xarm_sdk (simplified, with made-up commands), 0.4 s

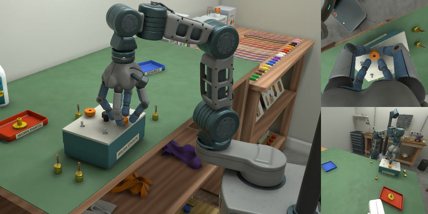R 462 193 1174, 0 0 -100, 100 9 0, 35, tips 0 -27 158, 27 0 157, 0 27 157, -27 0 157. Base. Camera 151 1064 1653, 21 -87 -44, -97 -26 5
arm.set_servo_cartesian([462.3, 192.7, 1173.6, 179.9, 0.2, 95.3])
arm.set_gripper_position(184)
arm.move_thumb(0.0, -27.0, 157.6)
arm.move_index(26.9, 0.0, 157.4)
arm.move_middle(0.0, 26.6, 157.2)
arm.move_ring(-26.7, 0.0, 157.2)
base.move(0.0, 0.0, 0.0)

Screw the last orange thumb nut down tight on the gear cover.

arm.set_servo_cartesian([461.8, 191.9, 1173.6, 179.8, 0.2, 147.5])
arm.set_gripper_position(182)
arm.move_thumb(0.0, -26.9, 157.6)
arm.move_index(26.3, 0.0, 157.5)
arm.move_middle(0.0, 26.5, 156.7)
arm.move_ring(-27.4, 0.0, 156.6)
